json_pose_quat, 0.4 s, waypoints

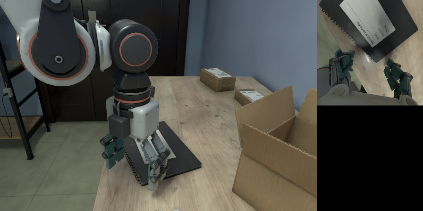R 71 -425 35, 0 0 -100, -72 -69 0, 96. Camera -274 -381 356, 86 -23 -45, -25 -97 2
{"arm": {"position": [0.071, -0.425, 0.035], "rotation": [0.001, 0.919, -0.393, 0.001], "gripper": 0.096}}

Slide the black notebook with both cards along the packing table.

{"arm": {"position": [0.075, -0.430, 0.015], "rotation": [0.000, 0.919, -0.393, 0.001]}}
